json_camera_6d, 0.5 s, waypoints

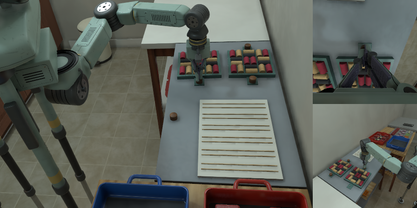R 167 -114 1235, 12 74 67, -99 3 14, 0. Base. Camera 795, -11 -74 -66
{"arm": {"position": [0.167, -0.114, 1.235], "rotation": [-0.086, 0.676, -0.732, -0.989, 0.029, 0.143], "gripper": 0.000}, "base": [0.000, 0.000, 0.000]}

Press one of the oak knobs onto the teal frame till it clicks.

{"arm": {"position": [0.167, -0.114, 1.235], "rotation": [-0.077, 0.675, -0.734, -0.991, 0.030, 0.133], "gripper": 0.000}, "base": [0.000, 0.000, 0.000]}
